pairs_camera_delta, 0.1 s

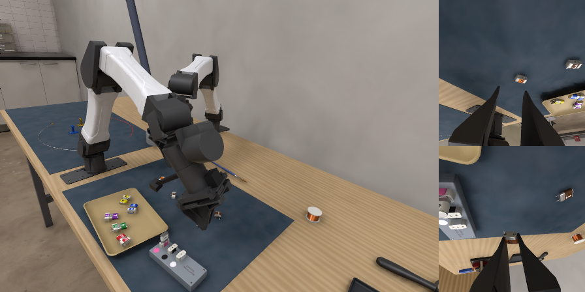R -35 172 533, 46 86 24, 36 -42 83, 18. L -156 52 777, -47 84 28, -1 31 -95, 36. Camera 439, 8 -91 -41

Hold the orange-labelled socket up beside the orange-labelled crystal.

R: position x=-5 y=-8 z=+5 rotation rx=+2.0 ry=+2.9 rz=-2.5 grip=-10 | L: position x=-8 y=+5 z=-8 rotation rx=-0.4 ry=+3.1 rz=+2.1
